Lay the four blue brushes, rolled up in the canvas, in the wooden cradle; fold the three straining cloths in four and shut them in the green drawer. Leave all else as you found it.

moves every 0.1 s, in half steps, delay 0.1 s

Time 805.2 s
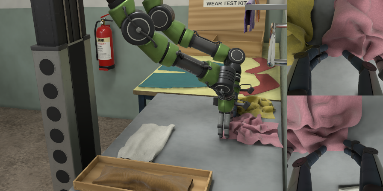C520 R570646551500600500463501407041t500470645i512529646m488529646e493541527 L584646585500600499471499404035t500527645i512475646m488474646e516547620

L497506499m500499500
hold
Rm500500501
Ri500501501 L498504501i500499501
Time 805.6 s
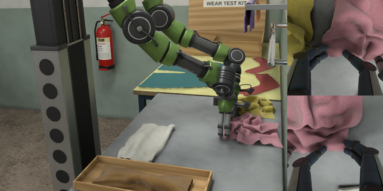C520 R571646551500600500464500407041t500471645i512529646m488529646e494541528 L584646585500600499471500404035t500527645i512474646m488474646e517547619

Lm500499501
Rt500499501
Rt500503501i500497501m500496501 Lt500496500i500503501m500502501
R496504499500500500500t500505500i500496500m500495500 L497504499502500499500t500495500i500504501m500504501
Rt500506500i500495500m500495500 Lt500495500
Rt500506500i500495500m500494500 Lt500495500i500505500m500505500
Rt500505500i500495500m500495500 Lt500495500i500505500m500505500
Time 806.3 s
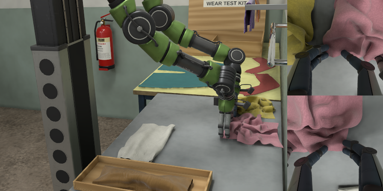C520 R571646551500600500464500407034t500474646i512525646m488525647e494541527 L584646585501600500471501404028t500522645i512477647m488477647e516547619

Rt500505500i500495500m500495500 Lt500495500i500505500m500505500
Rt500505500i500495500m500495500 Lt500495500i500504500m500504500
Rt500505500i500496500m500495500 Lt500495500i500504500m500504500
Rt500505500i500496500m500495500 Lt500495500i500504500m500504500
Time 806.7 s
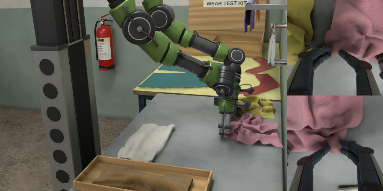C520 R571646551500600500464501407022t500480645i512520646m488519646e494541527 L584646585501600500471501404017t500517645i512483646m488483646e516547619

Rt500505500i500496500m500495500 Lt500496500i500504500m500504500
Rt500505500i500496500m500496500 L498504501t500496500i500504500m500504500
R494506500t500504500i500496500m500496500 Lt500496500
Rt500504500i500496500m500496500 Lt500496501i500504501m500503501
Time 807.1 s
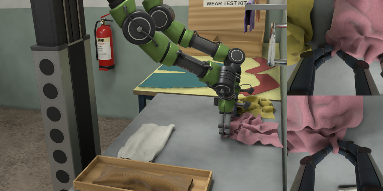C520 R571646551500600500464501407010t500486645i512515646m488513646e494541527 L584646585500600500471500404007t500512645i512487646m488487646e516547619

Rt500504500i500496500m500496500 L498506501t500496501m500503501
Rt500499500i500496500m500495500 Lt500495500i500504500m500504500
Rt500499500i500496500m500499500 L496506501t500494500i500505500m500505500
R495506498i500495500 Lt500498499i500505500m500506500
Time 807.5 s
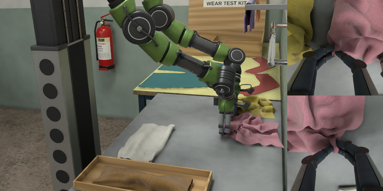C520 R571646551501600500464501407007t500488646i512511646m488512647e494541528 L584646585500600500471500404001t500508646i512490647m488489647e517547619

Ri500495500 L497506503i500506500m500501500
R496504499i500495500 Li500507499
Ri500495500 L496504501t500496499i500502499m500503499
Ri500495500 Lt500488495i500507497m500509497
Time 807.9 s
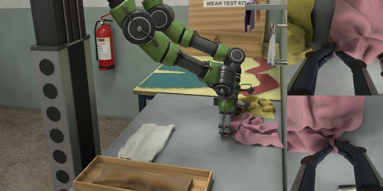C520 R571646551500600500464500407006t500486646i512508647m488511647e494541527 L584646585501600500471500404000t500509646i512493647m488490647e516547619

Ri500495500 Lt500480490i500513493m500515493
R494506500i500499500m500499500 Lt500475486i500518491m500519491
Rt500509496i500494497m500493497 L498504501
Rt500517492i500488494m500487495 L498504501t500477487i500518491
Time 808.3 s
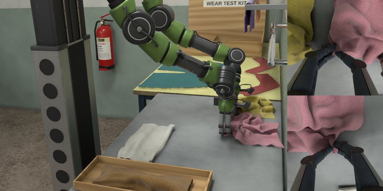C520 R571646551500600500464500407004t500486646i512504647m488511647e494541527 L584646585501600500471500404000t500507646i512493647m488492646e516547619

Rt500522488i500484491m500482492
Rt500520490m500486493
hold
R496502499m500488494
R496494499i500486493 L496496501
R494482500 L494484502
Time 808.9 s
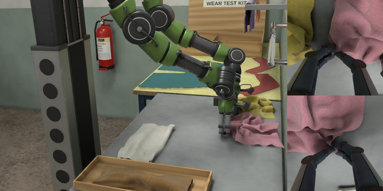C520 R571647551500600500464500407000t500490644i512502645m488506644e494541528 L584646585500600500471500404000t500507645i512493647m488492646e516547619

R492462501498500501500 L491466503
R485442501m500489495 L487444506
R480428503497500497500 L481430511499502498500
R472422504498498494500 L476424515498502494500
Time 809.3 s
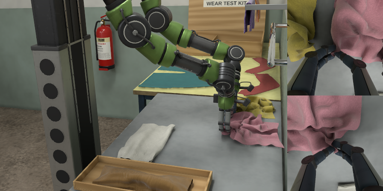C520 R570642551500600500464500407000t500491644i512502645m488505644e488544527 L583642586500600500471500404000t500506645i512493647m488493646e512548620

R470422504497498491500 L472422518497502491500
R467424503497498491500 L471424519497502491500
R467426503497498491500 L471424521497502491500
R467426503497498491500 L469426521497502491500
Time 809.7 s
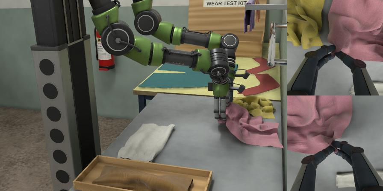C520 R566630552504600498465500406000t500491644i512502645m488505644e475549526 L580630588504600499470500405000t500506645i512493647m488493646e501551623

R468424505497498491500 L469426521496502489500
R466424506494498489500 L469426521496502489500
R466424506494498489500 L469424521496502489500
R468426505496498489500 L471424521497502491500
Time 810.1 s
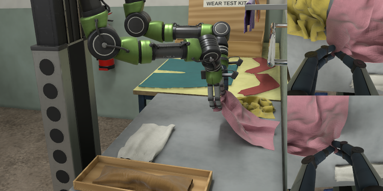C520 R561618553510599497466500406000t500491644i512502645m488505644e465551525 L575619591510599496469500405000t500506645i512493647m488493646e491553626

R470424506496498489500 L473424520498504488500
R474424509496496489500 L475424519497504486500
R476422510494496487500 L478422521495504480500
R479422512492494484500 L479422520495506479500
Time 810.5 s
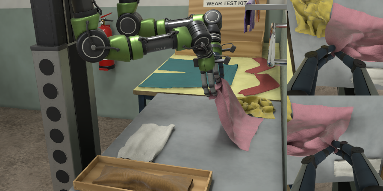C520 R557606554516599494467500406000t500491644i512502645m488505644e457553525 L571607595516598495467500406000t500506645i512493647m488493646e483553627

R481422513492494482500 L481422519494506477500
R482422515492494482500 L483422519493506475500
R484420516492494482500 L485420518493506475500
R484420516492494482500 L485422518493506475500
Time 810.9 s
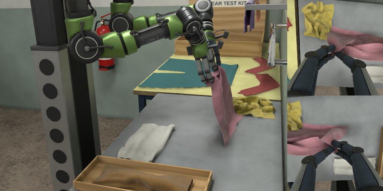C520 R554594556525596491470499405000t500491644i512502645m488505644e452553524 L569594598528595491464501407000t500506645i512493647m488493646e474553628

R484424514492494484500 L485424518493506475500
R486430513492494484500 L486430515494506477500
R487440511494494487500 L488440515495504480500
R489454510494496489500 L491454512497504484500
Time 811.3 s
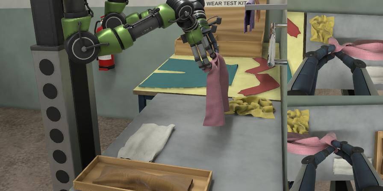C520 R552582558535593488473497404000t500491644i512502645m488505644e449553523 L567582600541590486462503408000t500506645i512493647m488493646e467552628

R492468507 L492468507
L495482504500502494500
hold
hold
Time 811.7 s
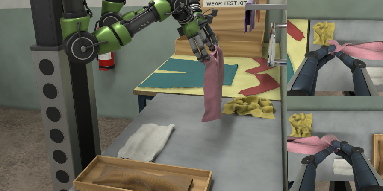C520 R551576559539591486475496403000t500491644i512502645m488505644e448553523 L566576602546587484460504408000t500506645i512493647m488493646e465551627

hold
hold
hold
hold
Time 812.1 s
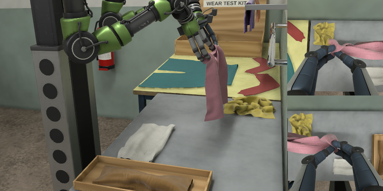C520 R551575559539591486475496403000t500491644i512502645m488505644e448553523 L566576602547587484460505408000t500506645i512493647m488493646e464551627

hold
hold
hold
hold
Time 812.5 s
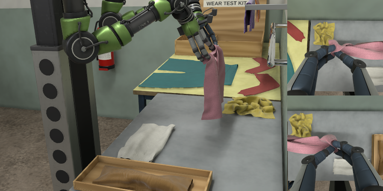C520 R551575559539591486475496403000t500491644i512502645m488505644e448553523 L566576602547587484460505408000t500506645i512493647m488493646e464551627

hold
hold
hold
hold
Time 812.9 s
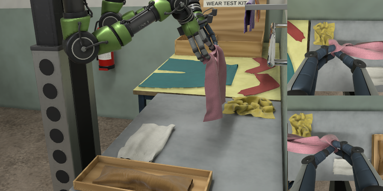C520 R551575559539591486475496403000t500491644i512502645m488505644e448553523 L566576602547587484460505408000t500506645i512493647m488493646e464551627

hold
hold
hold
hold
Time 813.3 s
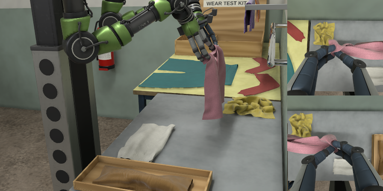C520 R551575559539591486475496403000t500491644i512502645m488505644e448553523 L566576602547587484460505408000t500506645i512493647m488493646e464551627

hold
hold
hold
hold
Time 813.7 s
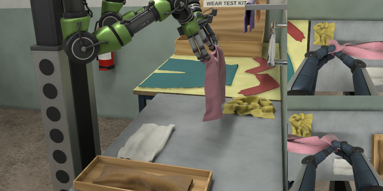C520 R551575559539591486475496403000t500491644i512502645m488505644e448553523 L566576602547587484460505408000t500506645i512493647m488493646e464551627

hold
hold
hold
hold
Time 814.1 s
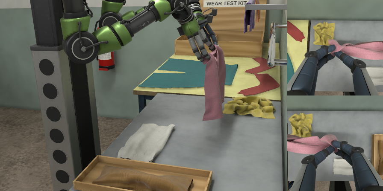C520 R551575559539591486475496403000t500491644i512502645m488505644e448553523 L566576602547587484460505408000t500506645i512493647m488493646e464551627

hold
hold
hold
hold
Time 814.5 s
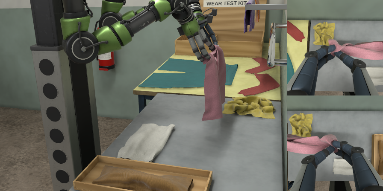C520 R551575559539591486475496403000t500491644i512502645m488505644e448553523 L566576602547587484460505408000t500506645i512493647m488493646e464551627

hold
hold
hold
hold
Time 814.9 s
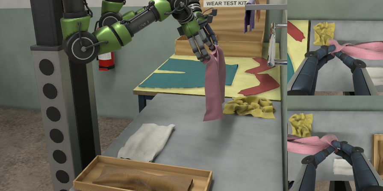C520 R551575559539591486475496403000t500491644i512502645m488505644e448553523 L566576602547587484460505408000t500506645i512493647m488493646e464551627

hold
hold
hold
hold
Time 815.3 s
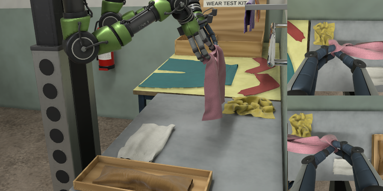C520 R551575559539591486475496403000t500491644i512502645m488505644e448553523 L566576602547587484460505408000t500506645i512493647m488493646e464551627

hold
hold
R498494507502498499500 L499494509502500499500
R500490513504496499500 L501490521505500496500
R502484525506494500500 L504484535511500494500
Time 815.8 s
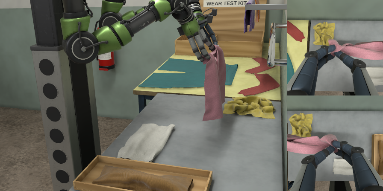C520 R551575559539591486475496403000t500491644i512502645m488505644e448553523 L566576602547587484460505408000t500506645i512493647m488493646e464551627

R502480531508492499500 L506480547516500492500
R502476537510492499500 L506478553518500492500
R503476539513492500500 L507476557520500491500
R506478540513492500500 L509478556520500491500
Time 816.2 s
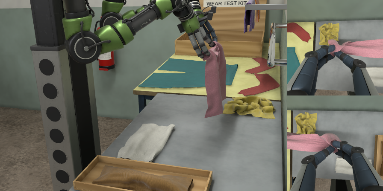C520 R552573564540591491478500402000t500491644i512502645m488505644e450553524 L567573608550586490460513409000t500506645i512493647m488493646e465551627

R507482540513492500500 L513480557520498491500
R510486541511492500500 L516484558518498492500
R514488542511496500500 L520488559516496492500
R517492543509498501500 L523492560514494493500
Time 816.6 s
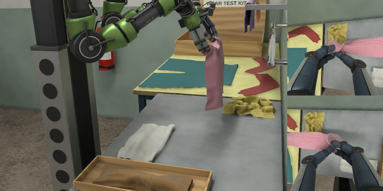C520 R553570571540592499483507402000t500490644i512502645m488504644e454553525 L569570617554584499461524411000t500506645i512493647m488493646e467552626

R519494542509500501500 L527496558513494494500
R519498538507500502500i500485492 L525498555513494494500
R518498532506500500500 L523498549511494494500
R512500523504498501500 L519498542511494496500
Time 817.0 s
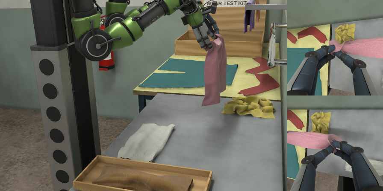C520 R557569579540592505483512402000t500489645i512502645m488502643e458552527 L573569626557582505464530412000t500507645i512494647m488494646e470552625

R508500516 L516498533
R503500508503500501500t500521489m500492496 L510498522
hold
L503500508503498497500
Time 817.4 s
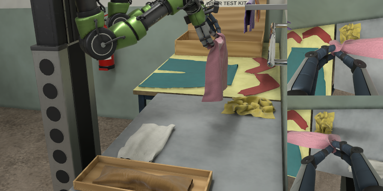C520 R559568583540592508484515402000t500488645i512501645m488501643e461552529 L576569631558581509465534413000t500507645i512494647m488494646e472552625

R495502491498500501500
hold
L500500506502498499500
hold
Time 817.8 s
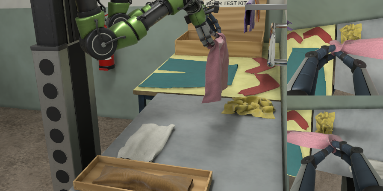C520 R560568583540591508484516403000t500488645i512501645m488501643e461552529 L576569631558581510466535413000t500507645i512494647m488494646e472552625

hold
hold
hold
hold
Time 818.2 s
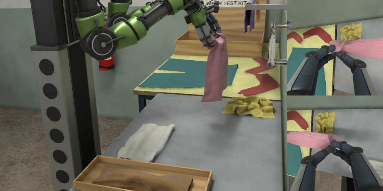C520 R560569583540591508484515402000t500488645i512501645m488501643e461552529 L576569631558581510466535413000t500507645i512494647m488494646e472552625

hold
hold
hold
hold
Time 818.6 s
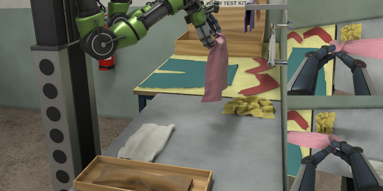C520 R560568583540591508484516402000t500488645i512501645m488501643e461552529 L576569631558581510466535413000t500507645i512494647m488494646e472552625

hold
hold
hold
hold
